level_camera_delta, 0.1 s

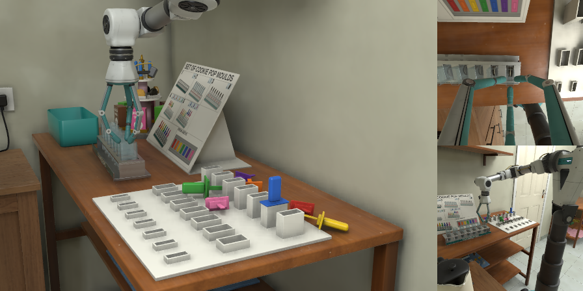R -244 313 1311, 0 100 -1, -11 -1 -99, 21, tips 0 -17 199, 15 9 200, -15 8 199. Base. Camera 419, 0 25 97, 100 0 0

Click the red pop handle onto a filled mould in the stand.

R507485496500504500507t500495500i504502500m495503500 B500500500
